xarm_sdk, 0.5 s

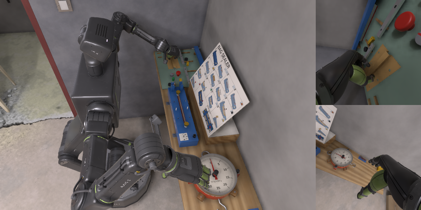R 342 -477 429, 0 0 -100, 100 0 0, 96, tips 15 -12 123, 21 106 124, 4 106 125, -13 107 122, -28 104 102. L 429 536 24, -5 47 -88, -99 -11 0, 16, tips 15 -25 124, 15 -68 125, 7 -43 74, -10 -40 66, -21 -39 59. Base. Camera 233 -730 1095, 5 62 -79, 100 -5 3
right.set_servo_cartesian([341.9, -477.1, 429.2, 180.0, 0.1, 90.1])
right.set_gripper_position(850)
right.move_thumb(15.0, -12.0, 123.1)
right.move_index(21.1, 105.6, 124.2)
right.move_middle(4.0, 106.3, 125.3)
right.move_ring(-12.5, 106.7, 121.6)
right.move_little(-28.1, 104.4, 102.2)
left.set_servo_cartesian([428.7, 535.7, 24.0, -180.0, 28.0, -83.5])
left.set_gripper_position(137)
left.move_thumb(15.3, -24.9, 124.0)
left.move_index(15.3, -67.6, 125.2)
left.move_middle(6.6, -43.1, 73.9)
left.move_ring(-9.7, -39.7, 65.7)
left.move_little(-21.4, -39.1, 59.3)
base.move(0.0, 0.0, 0.0)

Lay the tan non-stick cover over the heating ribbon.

right.set_servo_cartesian([341.9, -477.0, 429.2, 180.0, 0.1, 90.1])
left.set_servo_cartesian([428.2, 536.7, 16.2, -179.8, 28.0, -83.6])
left.set_gripper_position(130)
left.move_thumb(15.4, -25.5, 124.7)
left.move_index(15.7, -67.8, 125.6)
left.move_middle(6.6, -43.2, 74.5)
left.move_ring(-9.8, -39.9, 65.4)
left.move_little(-21.3, -39.1, 60.0)
